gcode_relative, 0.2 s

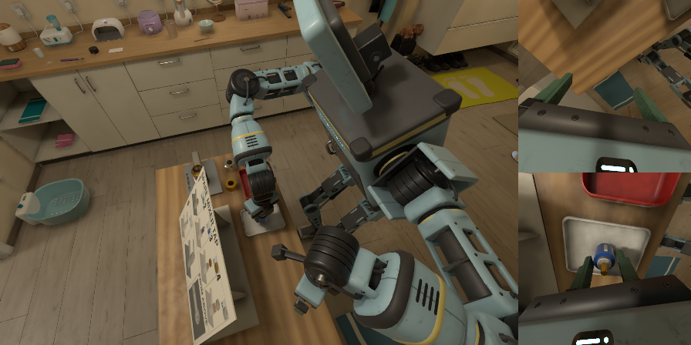R 414 74 41, 0 0 -100, -94 -34 0, 42. L 383 371 239, 0 0 -100, -78 -63 0, 110. Base. Camera 515 457 825, -15 -59 -80, -96 28 -3

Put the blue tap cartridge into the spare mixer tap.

T1 G91 G1 X0.0 Y0.0 Z0.0 A0.0 B0.0 C0.0 S22.6
